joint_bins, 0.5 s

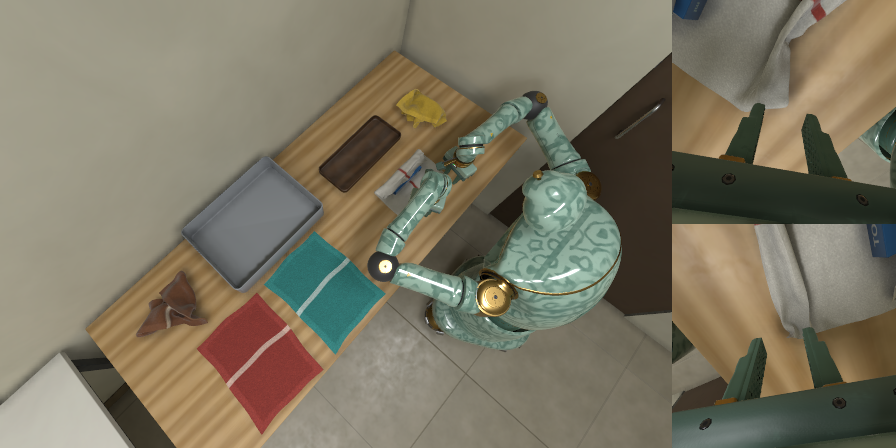R joints 124 28 -87 113 -116 115 -30, 494 -79 56, 0 0 -100, 98 -21 0, 37. L joints 118 33 -79 118 -124 126 -23, 487 110 58, 0 2 -100, -90 -43 -1, 38. Torso joints 89. Base. Camera 377 616 1180, 25 -22 -94, -71 -70 -2

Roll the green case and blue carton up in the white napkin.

124 126 127 128 123 127 144 82 122 125 129 128 122 129 155 88 128 128 128 128
